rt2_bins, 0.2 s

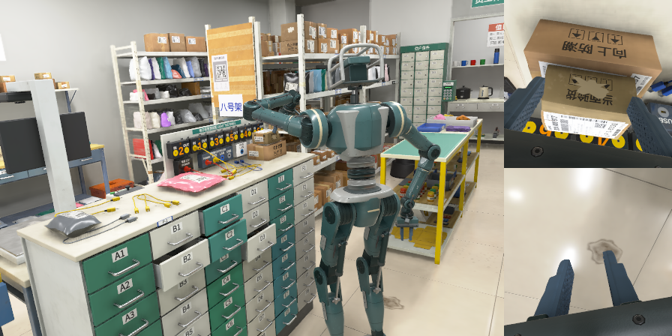R 93 -379 584, -1 -1 -100, 44 90 -1, 34. L 470 198 1210, 41 26 -88, -52 86 1, 90. Base. Camera -1477 1000 1515, 92 -30 -24, -32 -95 -6

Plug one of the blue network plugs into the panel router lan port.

0 128 128 128 128 128 128 177 129 129 115 134 119 143 46 128 128 128
